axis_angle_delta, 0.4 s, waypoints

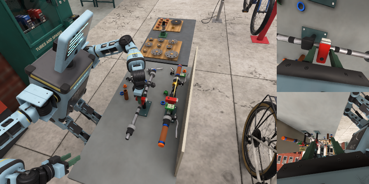R 357 -432 229, 17 78 -60, -97 1 -25, 52. L 546 59 165, 1 0 -100, 0 -100 0, 44. Base. Camera 798 -620 987, -25 65 -72, 95 30 -6

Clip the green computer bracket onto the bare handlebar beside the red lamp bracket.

right position: -0.1 0.0 0.0; rotation: 0.74 -0.67 -0.02 0.4
left position: 0.4 -0.1 0.8; rotation: 0.20 0.41 0.89 0.7
base: 0.0 0.0 0.0
